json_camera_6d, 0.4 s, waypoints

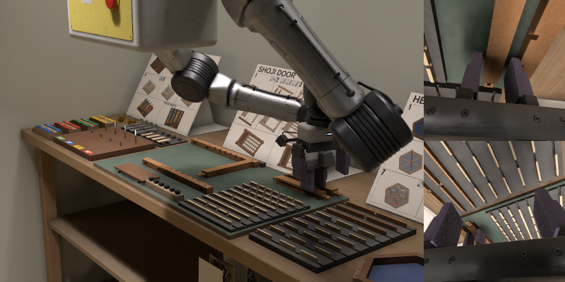R 232 62 1362, 1 96 27, -93 10 -35, 94. L 254 107 1605, 0 96 27, 80 -16 57, 31. Base. Camera 581, -1 -96 -27
{"right": {"position": [0.232, 0.062, 1.362], "rotation": [0.362, 0.249, -0.898, -0.932, 0.104, -0.346], "gripper": 0.094}, "left": {"position": [0.254, 0.107, 1.605], "rotation": [-0.595, -0.217, 0.774, 0.804, -0.164, 0.572], "gripper": 0.031}, "base": [0.000, 0.000, 0.000]}

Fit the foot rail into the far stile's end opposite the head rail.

{"right": {"position": [0.232, 0.062, 1.362], "rotation": [0.362, 0.250, -0.898, -0.932, 0.104, -0.347], "gripper": 0.094}, "left": {"position": [0.254, 0.117, 1.609], "rotation": [-0.592, -0.218, 0.776, 0.806, -0.165, 0.569], "gripper": 0.031}, "base": [0.000, 0.000, 0.000]}
